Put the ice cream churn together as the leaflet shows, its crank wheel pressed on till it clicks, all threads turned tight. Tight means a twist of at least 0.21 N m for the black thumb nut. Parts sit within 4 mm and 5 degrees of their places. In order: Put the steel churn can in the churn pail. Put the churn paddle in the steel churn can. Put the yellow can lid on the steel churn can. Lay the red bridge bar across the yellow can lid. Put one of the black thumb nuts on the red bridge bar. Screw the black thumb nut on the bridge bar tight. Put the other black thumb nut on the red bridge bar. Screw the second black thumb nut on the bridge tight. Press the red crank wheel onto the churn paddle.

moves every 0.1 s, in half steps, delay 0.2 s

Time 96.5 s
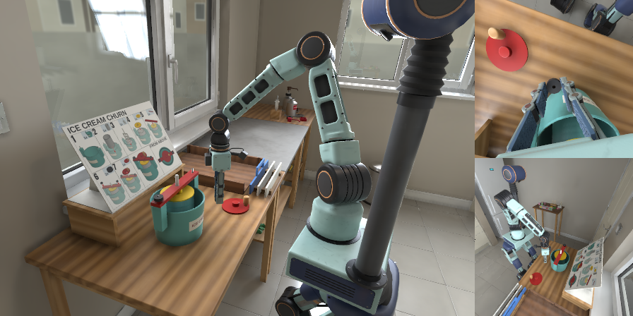C524 R488639482500600500540500408028e557516467

R481448529500396500500
R481448529500396500500
R479450528500396500500
R477456523501398498500
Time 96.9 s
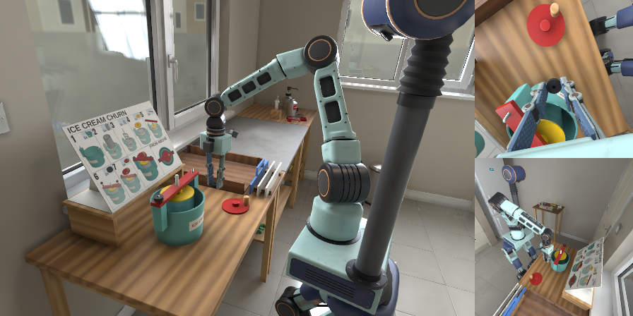C524 R484627489500600500593500463028e562520474

R472460521501398498500
R466464518500396500500e491540546
R461474514500398500500e482546547
R455480509500396500500
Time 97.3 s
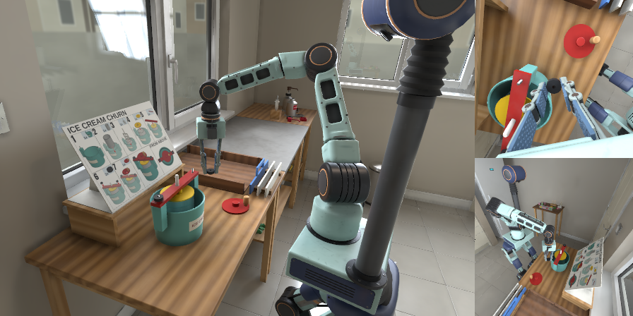C524 R478617494500600500593500537028e562527482

R451488503500400500500
R450492500500404500500
R459498500500428500500
R472500499500454500500
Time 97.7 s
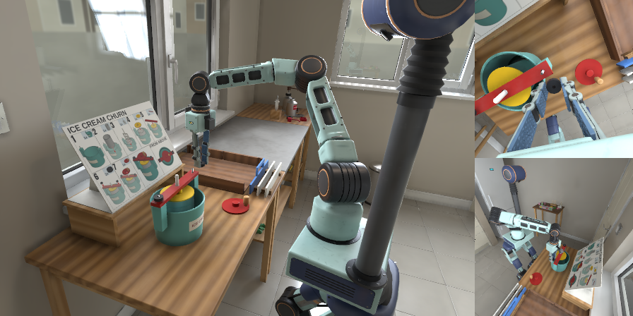C524 R469613495500600500541500591028e554536490

R486500498500476500500
R496500500502492501500
hold
hold
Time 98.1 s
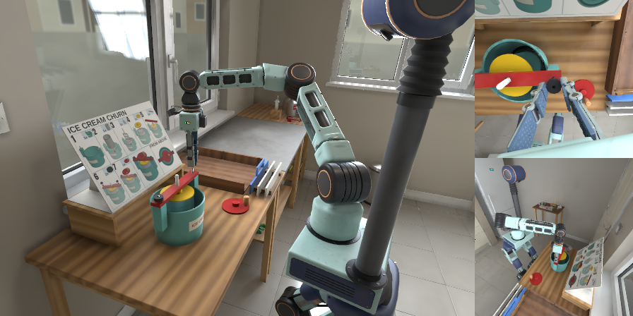C524 R463613495501600500512500599028e550539491

hold
R501506498
R500512500499500502500
R500516500
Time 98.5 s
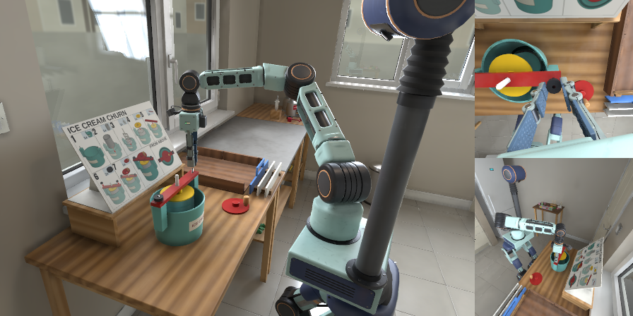C524 R463613495500600500512500599028e551539491

R500514500
R500514500
R500516500
R500516500
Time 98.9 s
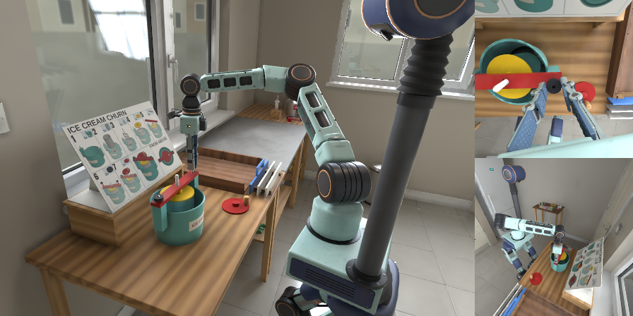C524 R463616495500600500512500599028e551540492

R500514500
hold
hold
R500502500500536500500e499498497
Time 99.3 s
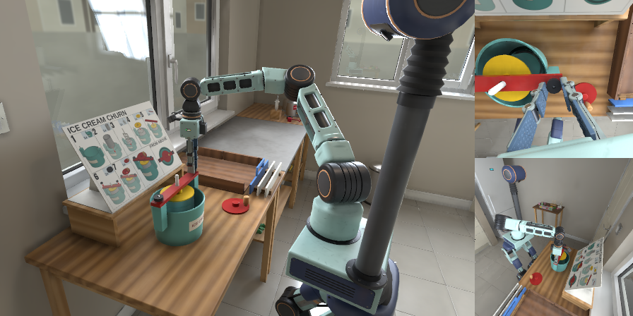C524 R463619495500600500512500599028e551541492

R500502500500576500500
R500502500500598500500
R500502500500606500500
R499502502500610500500
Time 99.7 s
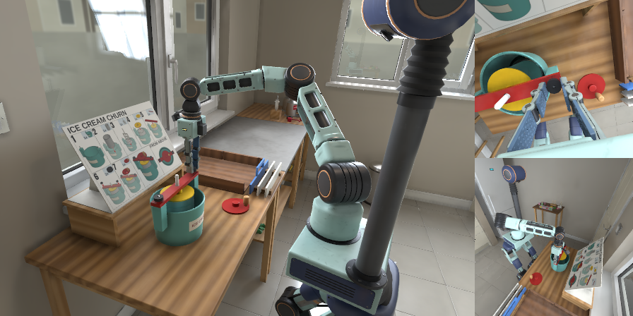C524 R463619495500600500555500584028e550538489

R499502502500612500500e493474475
R501502503499612502500
R501502503499610502500
R501502503500612500500
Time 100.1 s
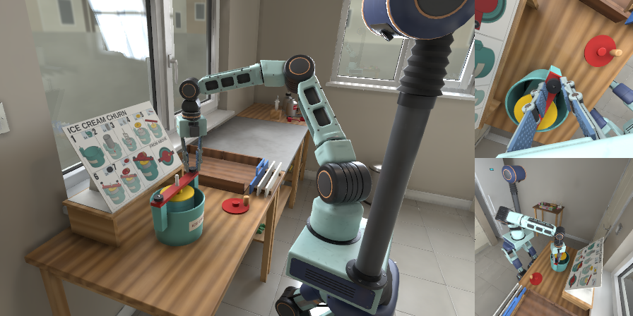C524 R463619495500600500599500516028e548531484

R499500502500612500500
R501500503500612500500e492480473
R501500503500612500500
R501500503500612500500
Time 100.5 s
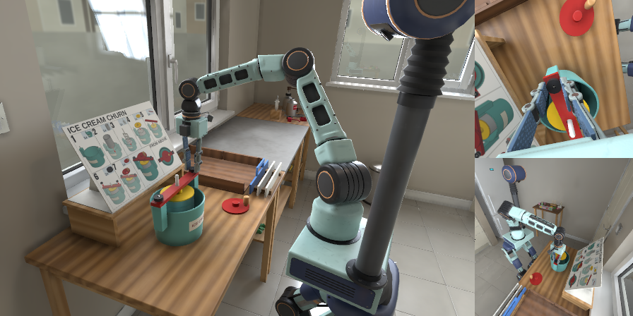C524 R463619495500600499578500438028e546526477

R501500503500612500500
R501500503500612500500
R501500503500610500500e489488476
R501500503501610498500
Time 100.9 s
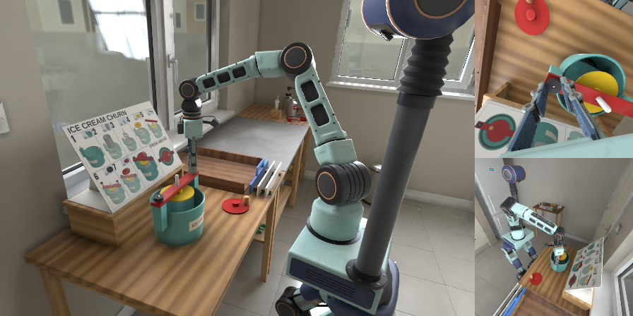C524 R463619495499600499506499400028e543522470

R501500503500612500500
R501500503500612500500
R501500503500614500500
R499500502500612500500e488494482
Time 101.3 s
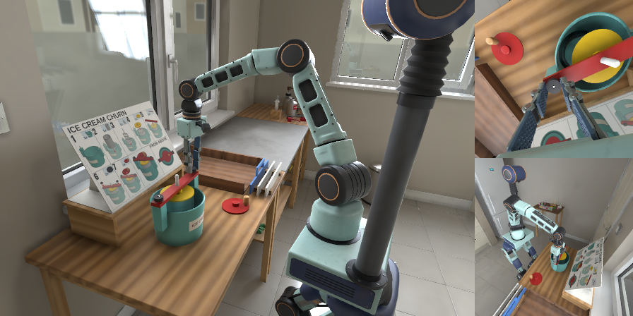C524 R463620495500600500430500428028e540520465

R499498502500610500500
R501498503499610502500
R501498503500610500500
R499498502500614500500
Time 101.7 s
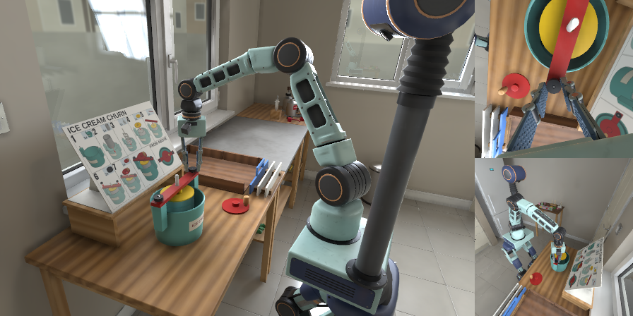C524 R463620495500600500400500503028e538519460

R499498502502610501500
R499498502502610501500e492496483
R499498502500612500500
R499498502500614500500
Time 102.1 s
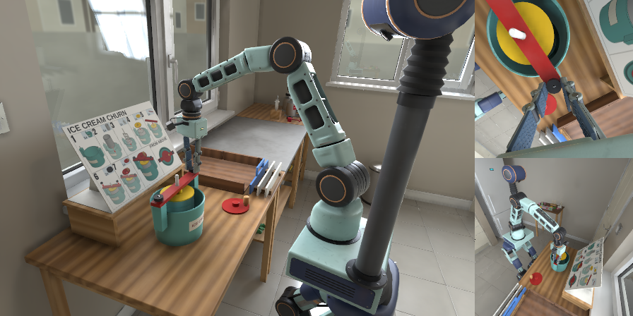C524 R463620495500600499435501576028e535518456

R499498502502610501500
R499498502502602501500
R499498502500588500500
R499498502500552500500
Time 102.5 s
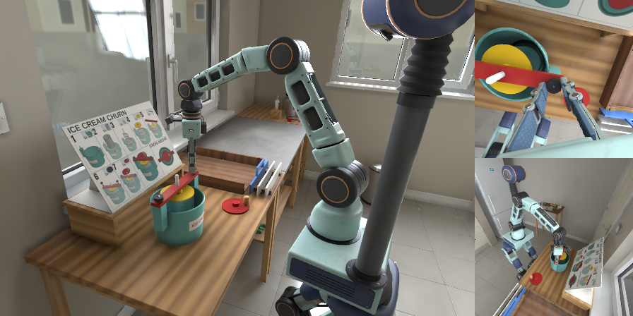C524 R463620495500600499511501599028e532517452

R499498502502520501500
hold
hold
R499498502500498500510
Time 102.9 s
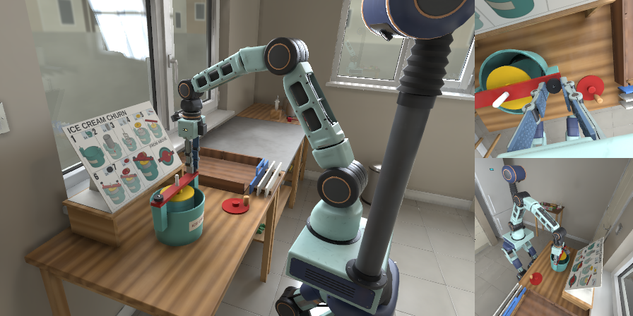C524 R463620495500600499534501594028e532517450

hold
hold
hold
R500500500502494501500
R500500500502464501500
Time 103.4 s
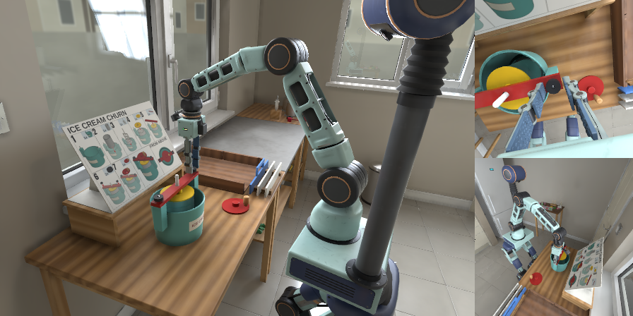C524 R463620495500600499534501594038e532517451

R501500498500428500500
R500500500500406500500e513502521
R500502500501394498500
R500500500501388498500
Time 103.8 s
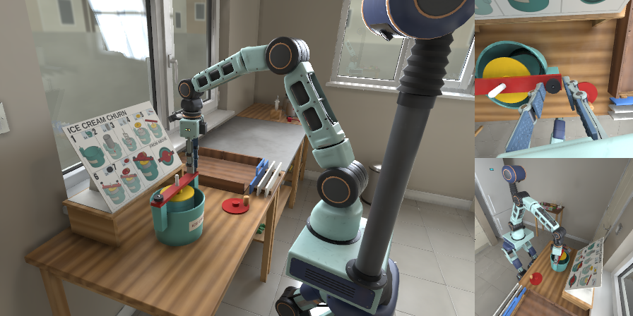C524 R463620495500600500499500600038e533517453

R499500497500388500500
R500500500500388500500
R502500501500390500500e515506526
R500500500500390500500
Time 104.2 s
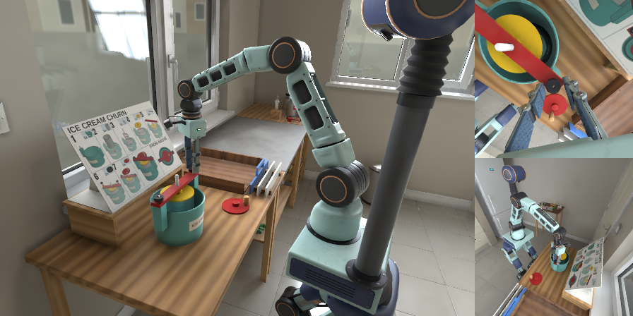C524 R463620495500600500425500566038e536518456

R500500500500388500500
R498502499501388498500
R500502500501388498500
R500500500500388500500e514508528
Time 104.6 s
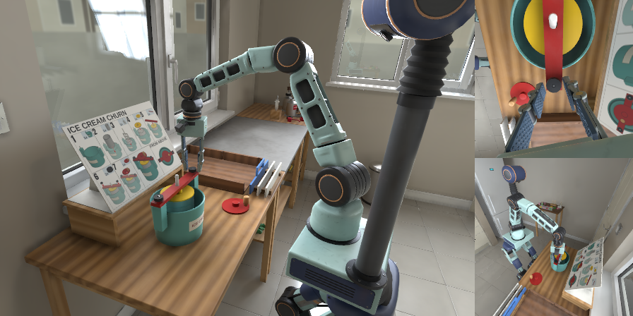C524 R463619495500600500401500490039e538519461

R502500501500388500500
R502502501500388500500
R499500497500390500500
R498500499501390498500
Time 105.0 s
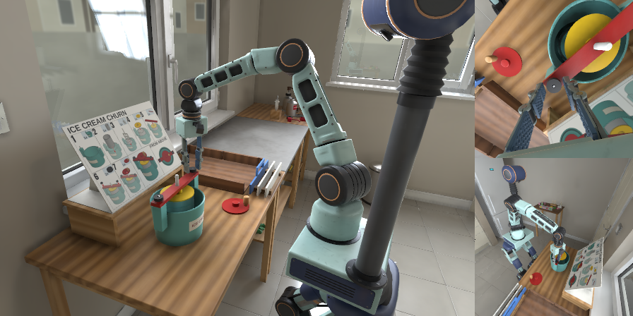C524 R464620495500600500441500419039e542521466

R499500502501386498500e513516531
R502502501500390500500
R502502501500390500500
R501500498500390500500
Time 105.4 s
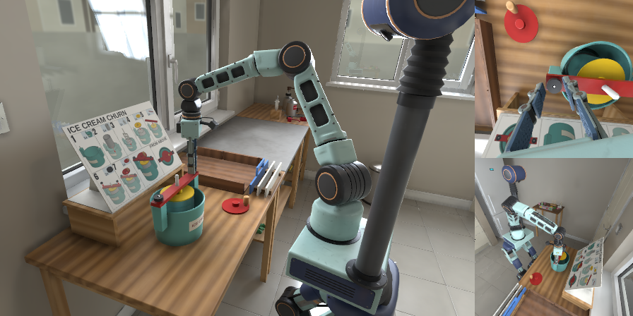C524 R463619495500600500520500402038e544523472

R498500499500388500500e512524533
R500500500500386500500
R500502500501390498500
R500500500501390498500
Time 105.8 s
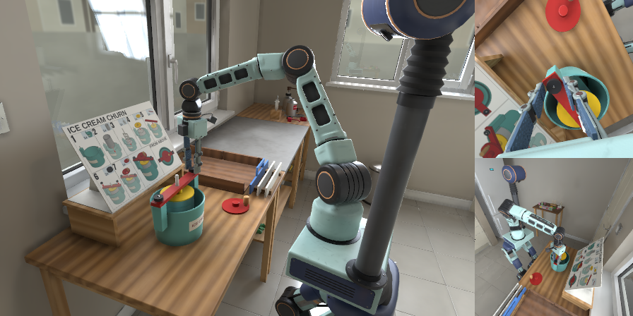C524 R463620495499600500586500450039e547528479

R500500500500390500500e511528535
R500502500500388500500
R500502500500390500500
R499500497500388500500
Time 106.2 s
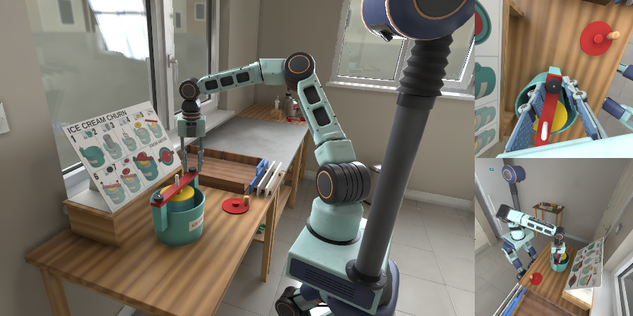C524 R463619495500600500596500529039e549533486

R500500500500392500500e507532529
R502502501500398500500
R500502500500412500500
R500500500500448500500
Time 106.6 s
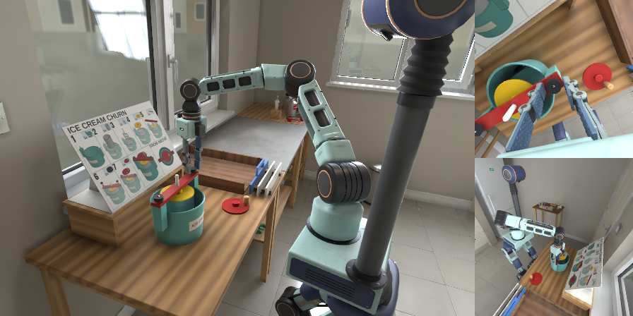C524 R463619495500600500543500590039e551540491

hold
R500500500
R501500498500502500481
hold
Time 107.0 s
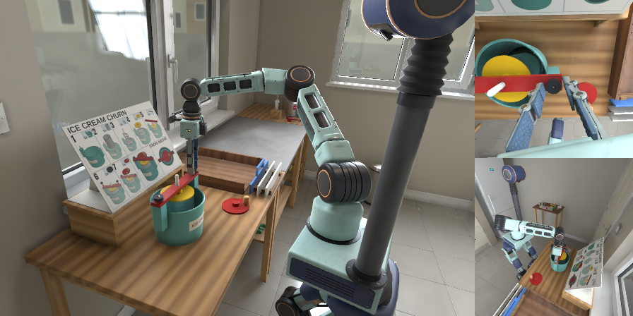C524 R463620495500600500513500599039e551541493

R500500500
hold
hold
hold
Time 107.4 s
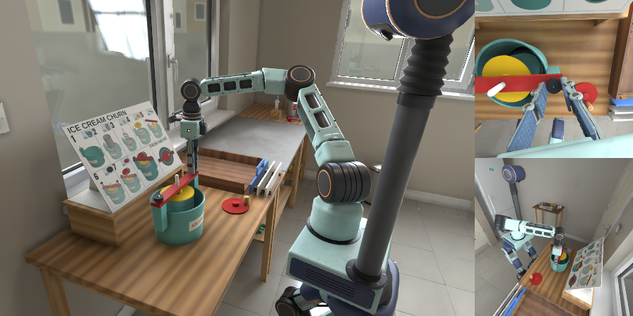C524 R463620495500600500513500599029e551541493

R500500500500506500500
R499500502500536500500
R499500502500570500500e495484487
R499500502500594500500
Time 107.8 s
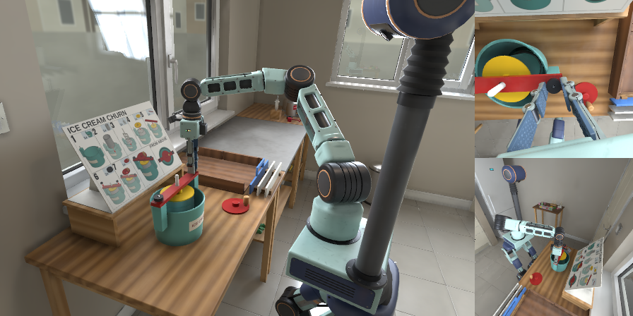C524 R463620495500600500518500598028e551540492

R499500502500608500500
R499500502500612500500
R499500502500612500500e492474473
R499500502500610500500
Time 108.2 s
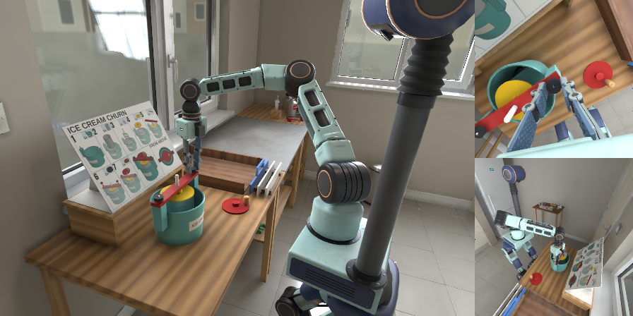C524 R463620495500600500578500562028e549534486

R501500503500612500500
R501500503500612500500
R501500503500612500500e490476472
R501500503500612500500
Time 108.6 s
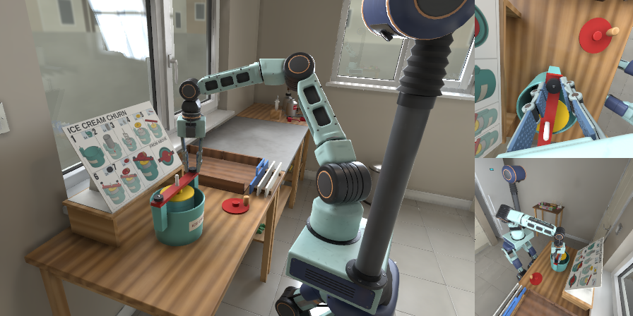C524 R463620495500600499599500484028e547529480

R501500503500612500500
R501500503500610500500
R501500503501612498500e488484471
R502500501501612498500
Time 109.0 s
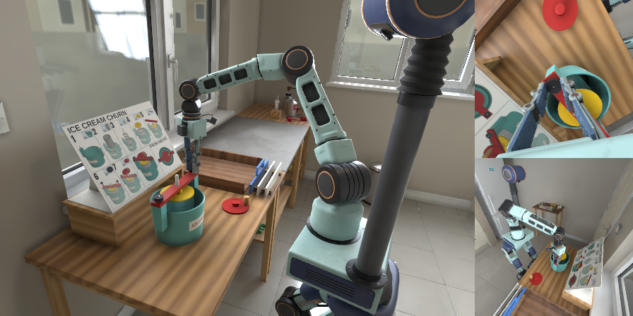C524 R463620495500600499555499416028e545524474

R502500501500612500500
R502500501500612500500
R502500501500614500500e488490477
R502500501500612500500
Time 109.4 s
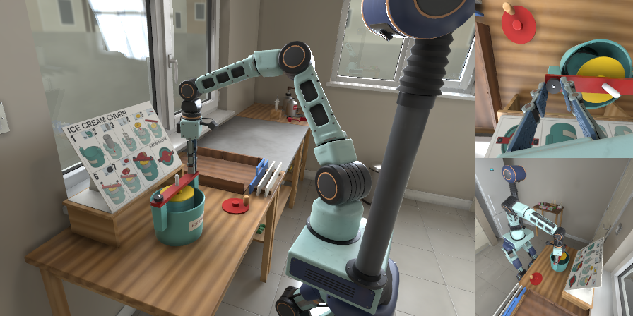C524 R463620495500600500475499403028e542521467

R502500501500614500500
R502500501500612500500
R502500501500612500500
R500500500500610500500
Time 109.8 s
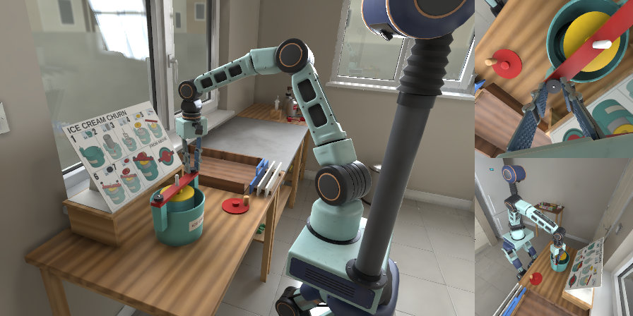C524 R463620495500600500411500454028e539519462

R500500500499610502500e492496483
R500500500499614502500
R500500500499612502500
R500500500500612500500
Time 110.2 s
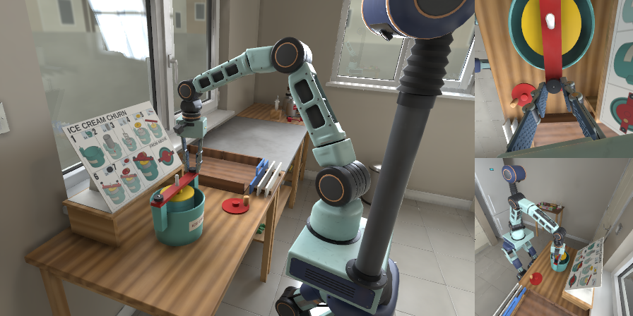C524 R463620495500600500406500534028e536518458

R500500500500610500500
R500500500500610500500
R500500500500612500500
R499500502500604500500e493498486
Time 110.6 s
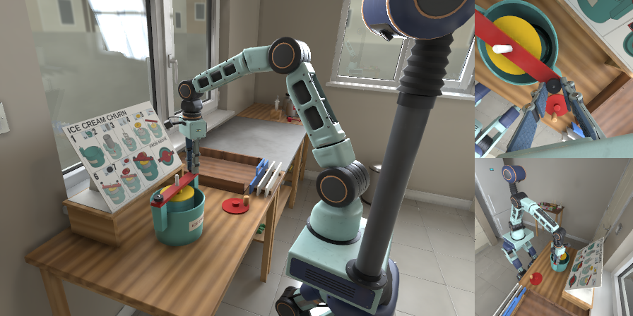C524 R464620495500600499462501592028e533518453

R499500502500586500500
R499500502500552500500
R499500502500520500500
hold
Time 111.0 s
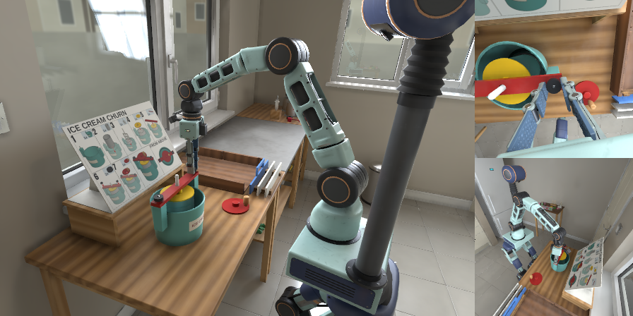C524 R464620495500600500530500595028e532517451

hold
R499500502500498500511
hold
hold
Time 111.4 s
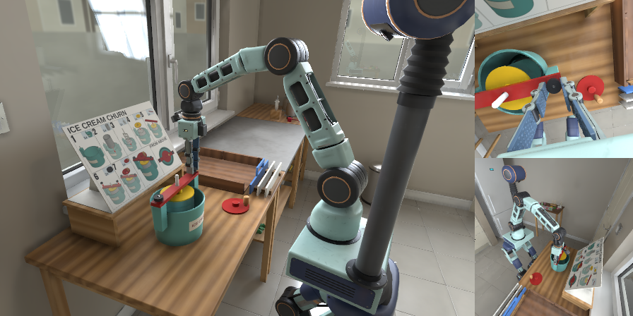C524 R464620495500600500534500594028e532517450

hold
R500500500500494500500
R500500500500464500500
R500500500500428500500
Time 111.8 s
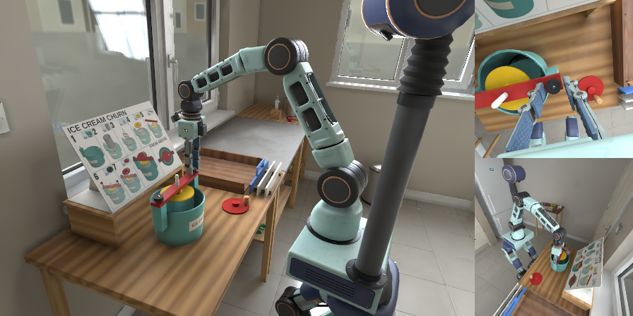C524 R463620495500600500533500594039e532517451

R500500500500404500500
R500500500500394500500
R501500498500390500500e517502522
R500500500500388500500
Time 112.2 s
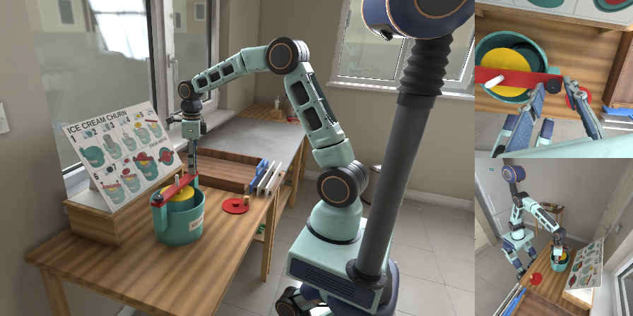C524 R463620495500600500478500598039e533518453

R500500500500388500500
R500500500500388500500
R500500500500388500500
R500500500500390500500e513506525
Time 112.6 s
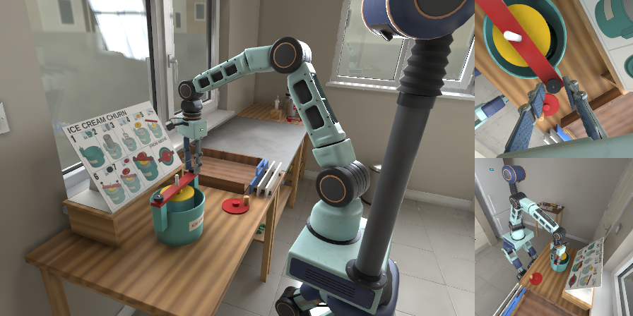C524 R463620495500600500413500549039e536518458

R500500500500390500500
R500500500500388500500
R500500500500386500500
R500500500500388500500
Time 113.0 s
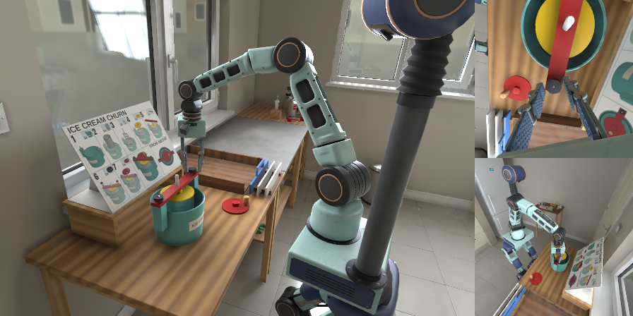C524 R463620495500600499405500469039e539519463

R500500500500390500500e514510528
R500500500502390501500
R500502500502390501500
R500502500501390498500e514516530
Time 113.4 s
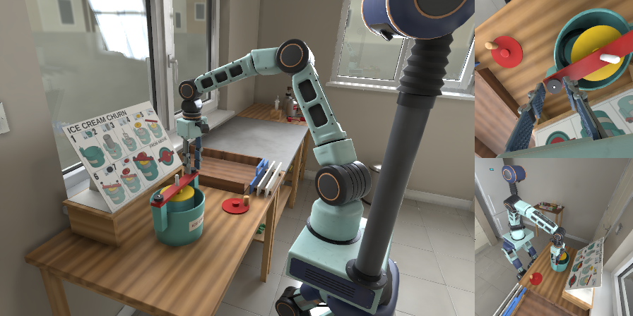C524 R463620495500600499459499409039e542521468

R500500500501388498500
R499500502500386500500
R500500500500386500500
R500500500500390500500e513522531
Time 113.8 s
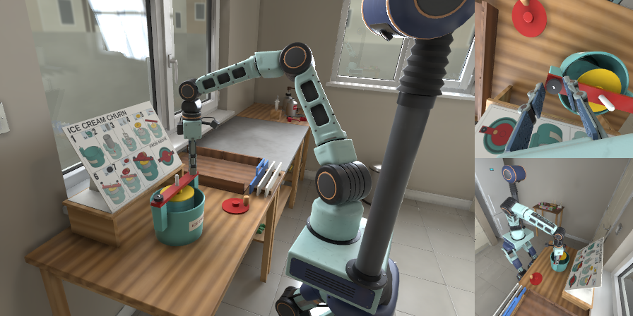C524 R463620495500600500540500408039e545524474

R501500498500388500500
R500500500500386500500
R500502500501390498500
R500502500501388498500e509530534
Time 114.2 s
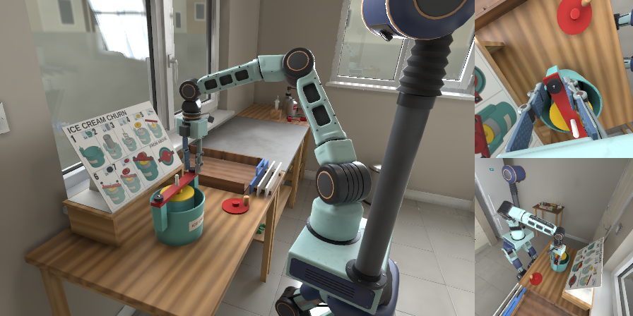C524 R464620495500600500595500468039e548529480

R500500500500388500500
R500500500500390500500
R501500498500388500500
R500502500500390500500e507532529
